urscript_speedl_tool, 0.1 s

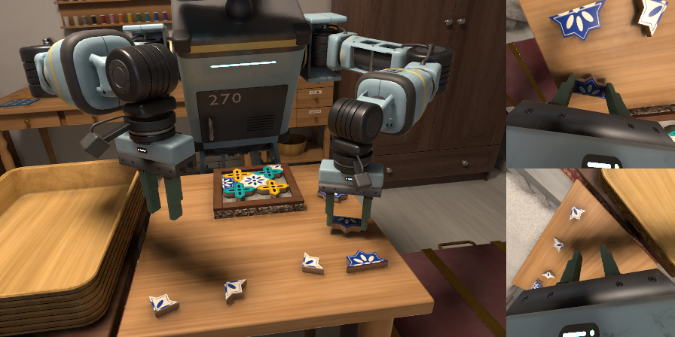R -153 285 465, -2 100 0, -88 -2 48, 34. L 168 398 573, 0 100 1, -96 0 29, 54. Base. Camera 432, -2 43 90, 100 5 0

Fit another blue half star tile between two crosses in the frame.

speedl(in_tool([0.000, 0.000, 0.000, 0.00, 0.00, 0.00]), a=5) # right
rq_move(176) # right
speedl(in_tool([-0.049, 0.057, -0.134, 0.00, 0.00, 0.00]), a=5) # left
rq_move(155) # left
set_base([0.000, 0.000, 0.00])
